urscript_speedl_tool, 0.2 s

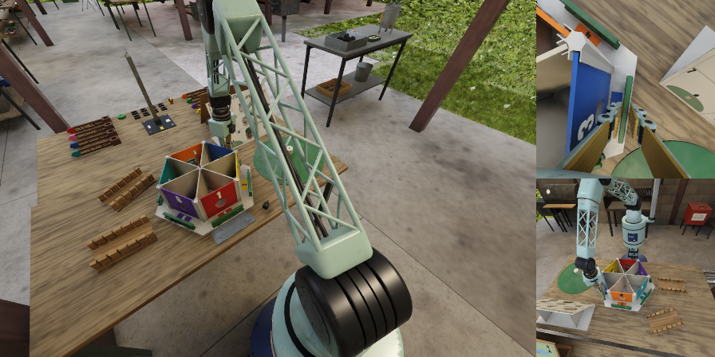R -225 776 866, -1 100 -4, 39 5 92, 20. Base. Camera 848, 0 74 67, 100 0 0

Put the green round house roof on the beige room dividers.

speedl(in_tool([-0.001, -0.004, -0.064, 0.00, 0.00, 0.00]), a=5)
rq_move(227)
set_base([0.000, 0.000, 0.00])
